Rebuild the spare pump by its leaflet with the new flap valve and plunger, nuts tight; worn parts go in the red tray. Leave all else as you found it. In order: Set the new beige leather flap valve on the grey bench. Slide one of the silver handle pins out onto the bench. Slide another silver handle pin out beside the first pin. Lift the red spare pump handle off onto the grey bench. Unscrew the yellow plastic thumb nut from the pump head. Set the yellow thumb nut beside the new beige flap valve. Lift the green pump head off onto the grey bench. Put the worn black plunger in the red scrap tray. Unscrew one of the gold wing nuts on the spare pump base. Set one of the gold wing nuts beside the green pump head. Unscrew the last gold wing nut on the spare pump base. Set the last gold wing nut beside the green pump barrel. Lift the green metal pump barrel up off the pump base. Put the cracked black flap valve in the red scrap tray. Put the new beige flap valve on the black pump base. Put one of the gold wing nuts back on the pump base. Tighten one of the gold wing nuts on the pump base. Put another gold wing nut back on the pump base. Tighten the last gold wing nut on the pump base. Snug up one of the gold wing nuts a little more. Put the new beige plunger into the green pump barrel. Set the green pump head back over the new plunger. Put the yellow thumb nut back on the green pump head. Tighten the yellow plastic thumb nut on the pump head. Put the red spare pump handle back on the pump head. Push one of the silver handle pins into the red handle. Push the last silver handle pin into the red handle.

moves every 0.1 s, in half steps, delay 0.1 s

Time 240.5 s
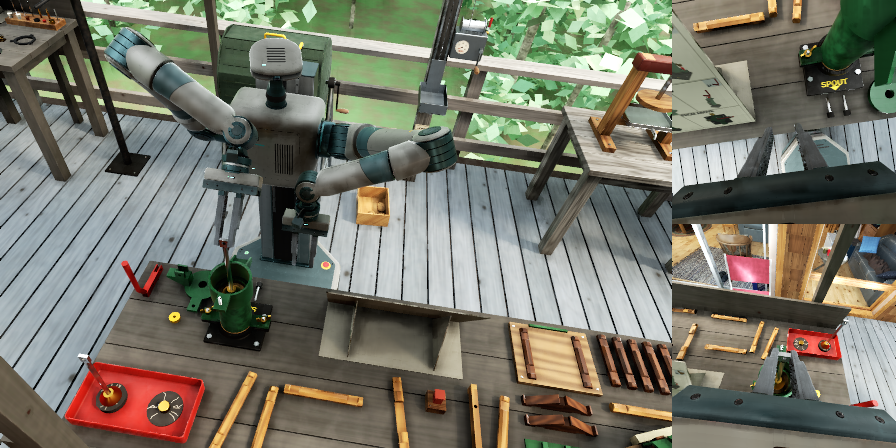C545 R454705424489570430401500516021e392634515 L501764460497598480401500516040e581665478

R499558504e511514478
R498556506e509516474
R499552504e509518474
R496542505e507516477
R499530504e506514484
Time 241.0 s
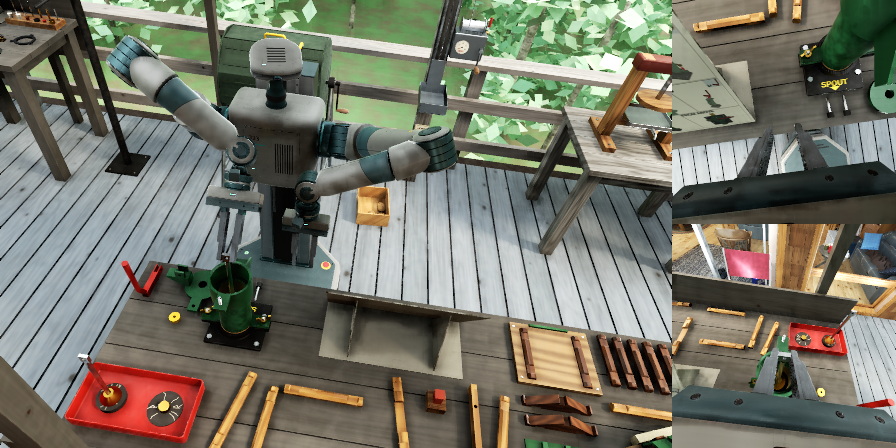C545 R454719423489571430401500516021e394636510 L501764460497598480401500516040e581665478

R499514504e504508490
hold
hold
hold
R497498503500500500525
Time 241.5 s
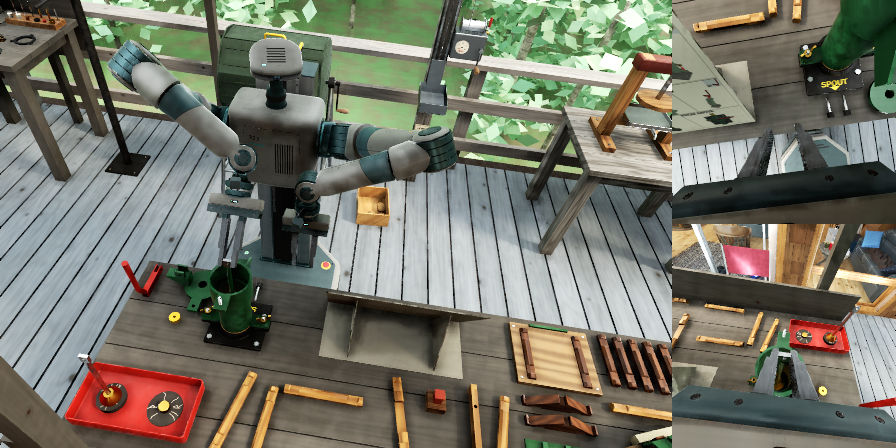C545 R454723424489571430401500516021e395638509 L501764460497598480401500516040e581665478

hold
hold
hold
R499496504
R501480511
R502458523
